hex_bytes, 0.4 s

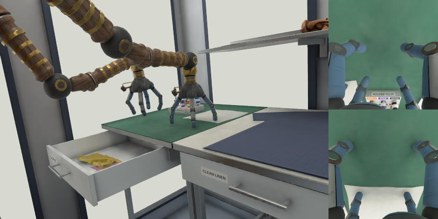R 114 264 1163, -2 100 -1, 10 1 100, 190, tips 0 -105 179, 105 0 179, 0 105 179, -105 0 179. L -121 214 1298, 8 99 7, -99 8 10, 119, tips 0 69 179, 69 0 179, 0 -69 179, -69 0 179. Base. Camera 1083, -2 17 99, 99 11 0

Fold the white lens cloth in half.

8077F180580080080007580080080080080080080080080080080080080080080080080080063A800800800800800800800800800800800800800800800
